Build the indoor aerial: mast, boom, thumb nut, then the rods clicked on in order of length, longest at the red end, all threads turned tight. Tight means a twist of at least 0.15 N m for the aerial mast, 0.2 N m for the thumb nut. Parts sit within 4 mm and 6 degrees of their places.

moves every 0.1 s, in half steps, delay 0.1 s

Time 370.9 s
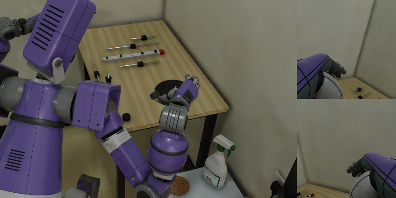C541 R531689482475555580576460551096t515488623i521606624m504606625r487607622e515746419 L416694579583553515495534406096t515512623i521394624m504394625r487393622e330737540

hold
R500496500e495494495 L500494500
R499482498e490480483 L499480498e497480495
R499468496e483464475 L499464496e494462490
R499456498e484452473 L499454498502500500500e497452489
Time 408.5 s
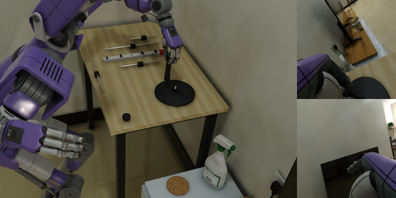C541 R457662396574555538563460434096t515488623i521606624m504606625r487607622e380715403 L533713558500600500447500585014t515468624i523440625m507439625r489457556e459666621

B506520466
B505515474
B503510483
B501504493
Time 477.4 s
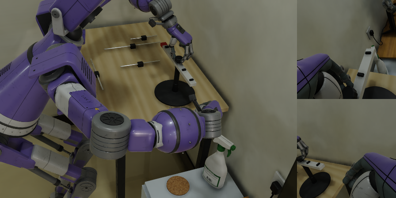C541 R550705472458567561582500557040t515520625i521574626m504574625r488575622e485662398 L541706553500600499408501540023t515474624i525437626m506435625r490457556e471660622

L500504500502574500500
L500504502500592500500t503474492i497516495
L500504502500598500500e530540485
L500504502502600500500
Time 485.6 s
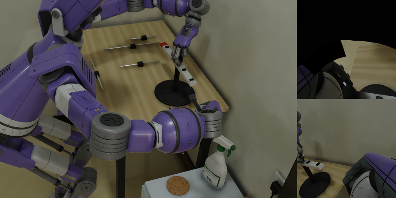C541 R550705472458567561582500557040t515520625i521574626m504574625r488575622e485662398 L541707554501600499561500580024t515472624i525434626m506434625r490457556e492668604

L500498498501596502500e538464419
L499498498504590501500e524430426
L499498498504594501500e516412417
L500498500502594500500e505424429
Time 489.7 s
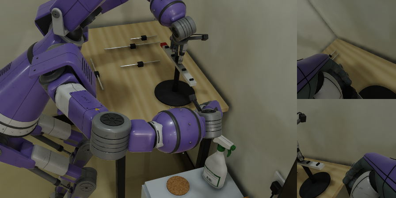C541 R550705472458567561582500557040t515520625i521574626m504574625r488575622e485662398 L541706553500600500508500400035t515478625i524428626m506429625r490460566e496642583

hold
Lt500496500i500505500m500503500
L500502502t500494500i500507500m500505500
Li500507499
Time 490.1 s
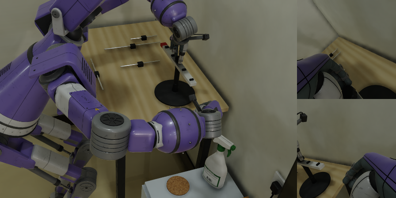C541 R550705472458567561582500557040t515520625i521574626m504574625r488575622e485662398 L541707553500600500507500400029t515476625i524432626m506431625r490460566e496643583

L500500500500502500500t500499500i500507499m500505500
L500500500t500495499i500504499m500501500
L500500500500510500500t501485496i499507498m500505498r500500498
L500502500500548500500t502476493i498510497m500509496r500500497e484486523
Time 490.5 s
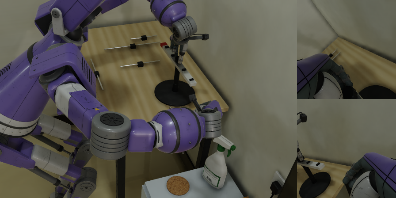C541 R550705472458567561582500557040t515520625i521574626m504574625r488575622e485662398 L541707554500600500506500400026t515475625i524435626m506433626r490460566e496642584

L500500500500586500500t502474491i498512496m500511495
L500500502500606500500t502475492i498513496r500500497
L500500500498612500500r500500497
L500500500498612500500e452540595
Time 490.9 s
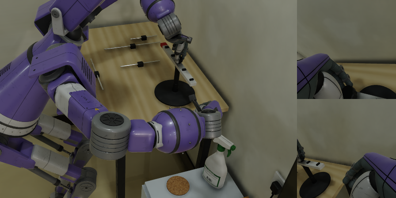C541 R550705472458567561582500557040t515520625i521574626m504574625r488575622e485662398 L541707553500600500436500423024t516473624i524436625m507434625r490460562e488641598

L500500502500608500500r500500497
L500500502500610500500
L500500502500608500500
L500500502498604500500t501475492r500499498
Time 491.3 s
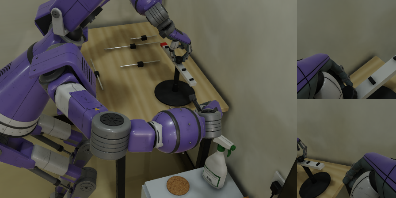C541 R550705472458567561582500557040t515520625i521574626m504574625r488575622e485662398 L541707553500600501400500493024t516473624i524435625m507434625r490460559e476651616

L500500502498600500500
L501500502498594500500
L501500502498590501500m499511496r500499499e491520510
L501500502500590502500e507536504
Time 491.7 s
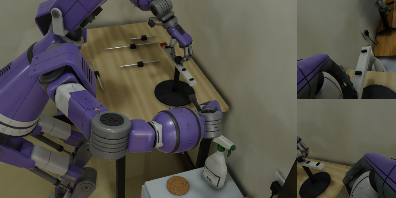C541 R550705472458567561582500557040t515520625i521574626m504574625r488575622e485662398 L541707553500600501416500554024t516473624i524435625m507434625r490459557e471657622

Re500498500 L501500502500592500500e529558493
L501500502500598502500r500499499
L501500502500606502500
L502500500500610502500
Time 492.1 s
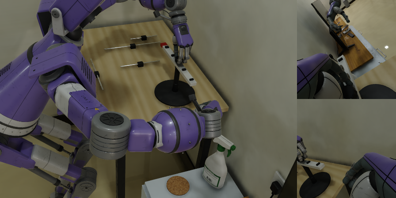C541 R550705472458567561582500557040t515520625i521574626m504574625r488575622e485662398 L541707553501600501471499596024t516472624i524435626m506434625r490457556e475665620

L502500500500610502500
L502500500500610502500e573494419
L502500500501610502500t500477492
L502498500501610502500e563486404
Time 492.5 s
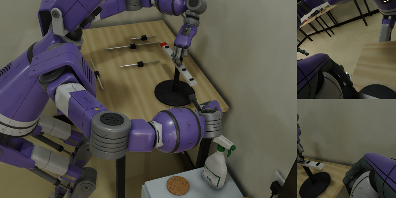C541 R550705472458567561582500557040t515520625i521574626m504574625r488575622e485662398 L541707554501600500559500581023t516472624i524434626m506433625r490457556e493668602

L500500500501602502500e548480415
L500500498502594500500e533454424
Re500504500 L500498498502592500500e521424423
L500498498502594500500e513416421
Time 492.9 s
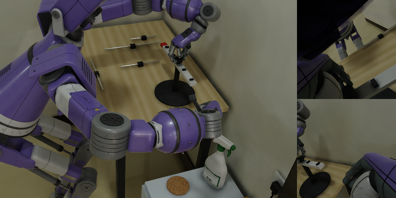C541 R550705472458567561582500557040t515520625i521574626m504574625r488575622e485662398 L541707553501600499595500530023t515472624i524435626m506433625r490457556e500663590

L500498500502586500500e503434437
L500498500502550500500
hold
hold
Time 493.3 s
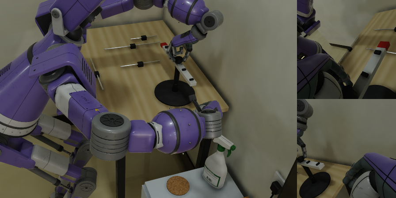C541 R550705472458567561582500557040t515520625i521574626m504574625r488575622e485662398 L541707553500600500598500482024t515473624i524435626m506434625r490457556e501650577

L500498500
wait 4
Lt501484496i498509498m500508497
L500498500500498500500t500496499i500502499m500502499
L500498500500492500500t500501500i500499500m500499500
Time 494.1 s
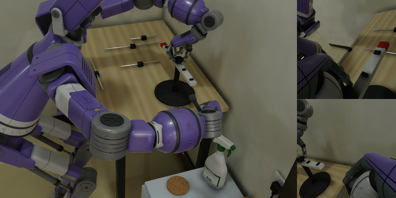C541 R550705472458567561582500557040t515520625i521574626m504574625r488575622e485662398 L541707553500600500598500483025t515473625i524435626m506433625r490457556e501650577

L500498498500480500500t500501500i500498500m500499500
L500498500500446500500t500501500i500498500m500498500e493500519
L500500500500410498500t500502500i500498500m500498500
L500500502500394500500t500504500i500496500m500496500
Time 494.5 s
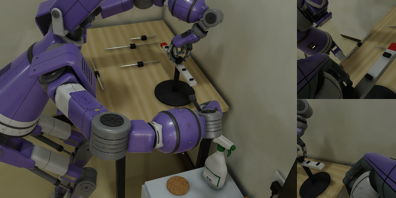C541 R550705472458567561582500557040t515520625i521574626m504574625r488575622e485662398 L541707553500600501598499522029t515475625i525432626m506431625r490457556e500651582

L500500500498392500500m500498500e466518590
L500502500498390500500r500501503e452528605
L500500502498390500500t501500500r500502506e444526604
L500500502498390500500i499500500r500503507
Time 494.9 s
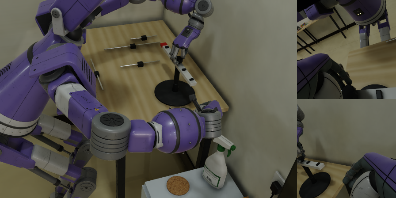C541 R550705472458567561582500557040t515520625i521574626m504574625r488575622e485662398 L541707553500600501560499580035t514479625i524429626m506429625r490458557e494654597

L500498500498390500500r500501506
L498500500498390500500r500500504
L500500500500394498500
L500500500499398498500r500500502
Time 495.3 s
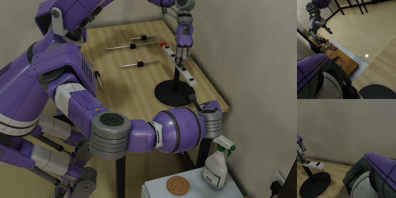C541 R550705472458567561582500557040t515520625i521574626m504574625r488575622e485662398 L541707554499600501482499598035t515478625i524429626m506429625r490460565e480654614

L499500498499410498500
L498500500498416500500
L498498500498422500500e481464495
L499498498500426500500e495486497
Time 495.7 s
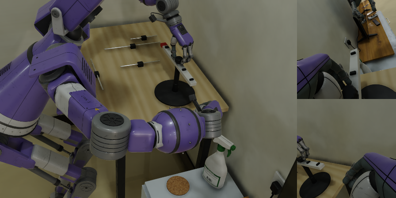C541 R550705472458567561582500557040t515520625i521574626m504574625r488575622e485662398 L541707553500600500421500561035t515478625i524429626m506429625r490460566e469644619

L500500498500422500500e512506495
L502500500500414500500e525516492
L502500500500408500500e544528482
L502500499500398498500e560522463
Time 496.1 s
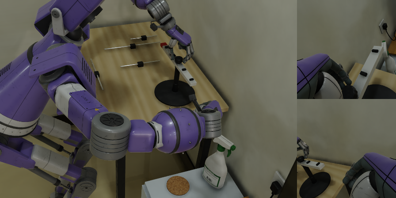C541 R550705472458567561582500557040t515520625i521574626m504574625r488575622e485662398 L540707553499600500400499504035t515478625i524429626m506429625r490460566e474647616

L502500500500392498500
L502500500500392500500
L500500498500390500500e564480415
L499502498501388502500e558474407
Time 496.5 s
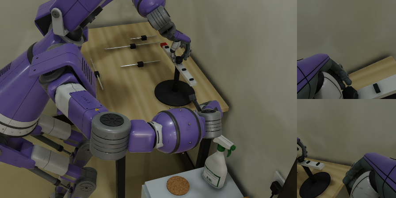C541 R550705472458567561582500557040t515520625i521574626m504574625r488575622e485662398 L541707553501600499427500431035t515478625i523429626m506429625r490460566e487645602

L500500500501388502500
L500500500501392502500e540494421
L498502500501400502500e528488429
L500498498502442500500
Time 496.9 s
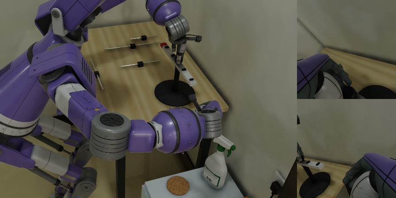C541 R550705472458567561582500557040t515520625i521574626m504574625r488575622e485662398 L541707553500600500490500400035t515478625i523429626m506429625r490460566e494643589

L500498498500480500500
hold
hold
hold
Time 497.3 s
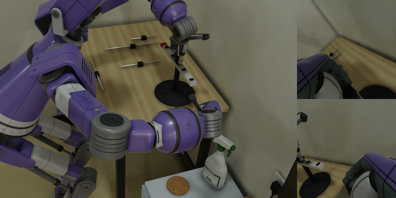C541 R550705472458567561582500557040t515520625i521574626m504574625r488575622e485662398 L541706553500600500508500400035t515478625i523429626m506429625r490460566e496642583

hold
L500502502
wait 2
Lt500499500i500502500
Lt500495500i500506500m500505500
L500502498i500506500
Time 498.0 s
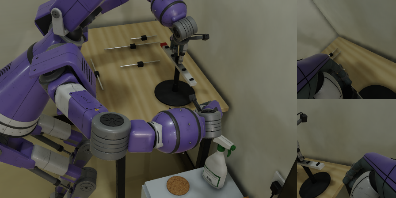C541 R550705472458567561582500557040t515520625i521574626m504574625r488575622e485662398 L541707553500600500508500400034t515478625i523430626m506429625r490460566e496643583

Lt500495500i500507500m500505500
L500500500500502500500t500501500i500502500m500505500
Lt500494499i500505499m500502499
L500502500500510500500t501484496i499508497m500506497r500500497
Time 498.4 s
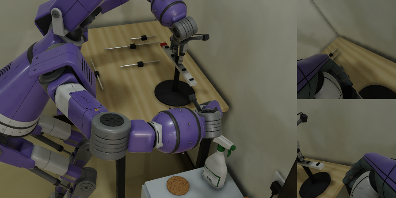C541 R550705472458567561582500557040t515520625i521574626m504574625r488575622e485662398 L541707553500600500507500400027t515475625i524434626m506433626r490460566e496643583

L500502500500548500500t502475492i498512496m500509496
L500500500500588500500t502475492i498512496m500510496r500500497e470482548
L500500500500606498500t502475492i498513496m500511496r500500497
L500500500500610500500t502476492r500500497e456516586
